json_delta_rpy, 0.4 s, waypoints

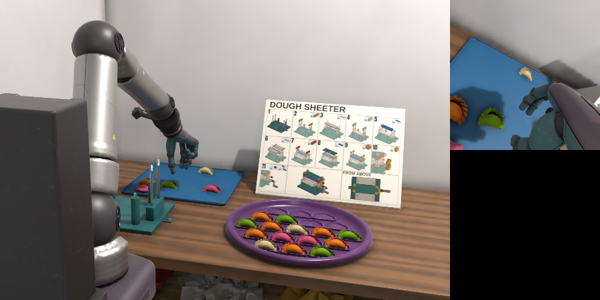R 654 15 77, 0 0 -100, 96 -29 0, 41, tips 15 19 124, 24 75 125, 7 74 125, -10 40 66, -22 39 60. Base. Camera -701 -413 547, 94 20 -28, 22 -98 3

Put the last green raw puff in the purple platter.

{"arm": {"position": {"x": 15.0, "y": 34.1, "z": -24.0}, "rotation": {"roll": 0.0, "pitch": -0.1, "yaw": 16.2}, "grip": 0.41, "thumb": {"thumb_x": -0.1, "thumb_y": 0.1, "thumb_z": 0.0}, "index": {"index_x": 0.0, "index_y": 0.1, "index_z": 0.0}, "middle": {"middle_x": 0.0, "middle_y": 0.1, "middle_z": 0.0}, "ring": {"ring_x": 0.0, "ring_y": 0.1, "ring_z": 0.0}, "little": {"little_x": 0.2, "little_y": 0.0, "little_z": 0.1}}, "base": {"forward": 0.2, "left": 0.5, "turn_left": 0.0}}
